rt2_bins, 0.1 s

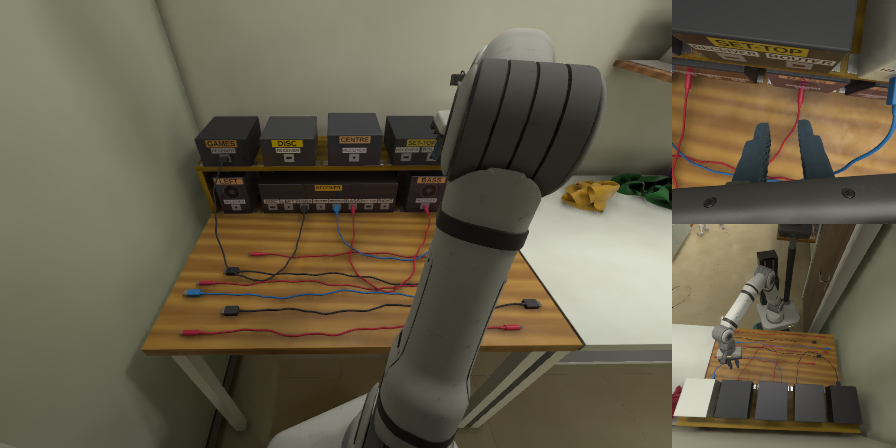R 511 -366 1031, 38 -6 -92, -15 -99 1, 24. Base. Head -21 41. Camera 2 120 1359, 70 -27 -66, -36 -93 0

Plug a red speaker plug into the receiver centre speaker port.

0 131 147 128 129 129 137 200 128 128 128 128 128
